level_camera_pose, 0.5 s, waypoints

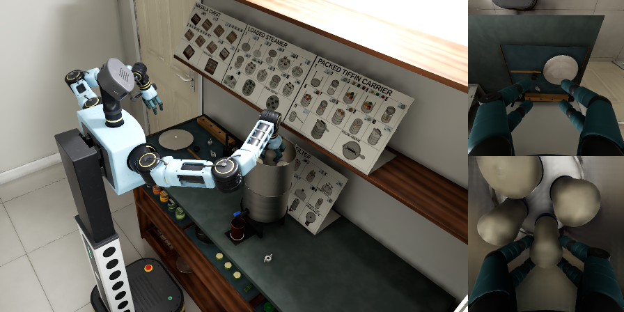R 199 956 1228, 13 96 26, -90 1 43, 34, tips 19 -25 131, 19 25 131, -19 22 130, -19 -21 130. L -353 984 1612, 23 96 19, -63 0 77, 43, tips 19 29 131, 19 -30 131, -19 -29 130, -19 29 131. Base. Camera 1317, 3 62 78, 100 -5 0
R550739557513596526410501543034t500500500i500500500m500500500r500500500 L412746653523596519437500577043t500500500i500500500m500500500r500500500 B500500500

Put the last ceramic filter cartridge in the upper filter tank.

R550743557513596526410500543019t500516495i502473489m502479492r502521492 Lt500499500
